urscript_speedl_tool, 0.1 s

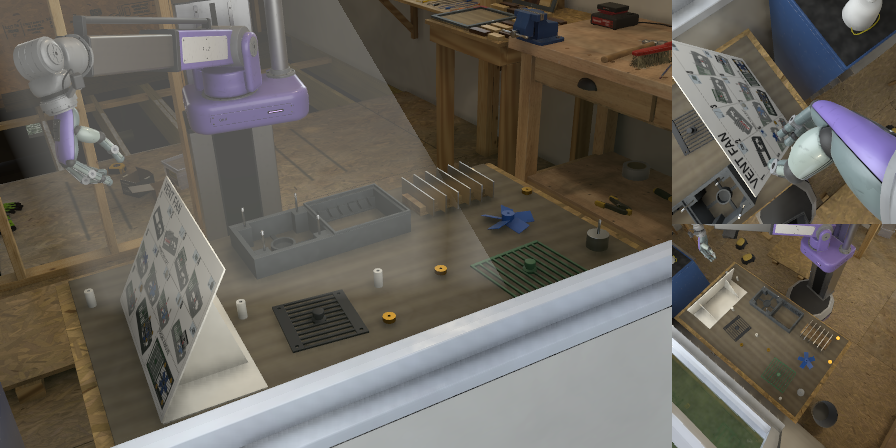R -467 528 1248, 63 71 32, -45 67 -59, 32, tips 15 24 124, 22 74 124, 4 69 124, -13 59 117, -27 62 107. Base. Camera 870, -3 48 88, 100 7 0

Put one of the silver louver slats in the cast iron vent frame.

speedl(in_tool([0.000, 0.000, 0.000, 0.00, 0.00, 0.00]), a=5)
rq_move(4)
set_thumb([0.000, -0.052, -0.012])
set_index([0.005, 0.039, -0.015])
set_middle([0.005, 0.069, -0.011])
set_ring([0.007, -0.048, -0.113])
set_little([0.022, -0.072, -0.126])
set_base([0.000, 0.000, 0.00])
